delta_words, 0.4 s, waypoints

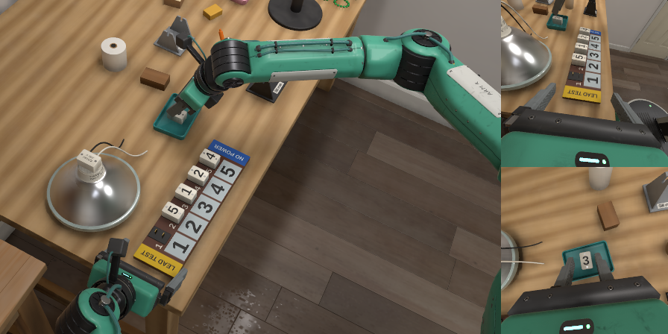R -30 929 797, -46 86 22, 44 1 90, 41. L -50 930 426, 36 57 74, 90 -1 -43, 110. Camera 985, 11 82 57, 99 -14 0

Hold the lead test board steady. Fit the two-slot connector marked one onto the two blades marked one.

R right 14 up 20 near 64 tipaway 0 L right 0 open 1
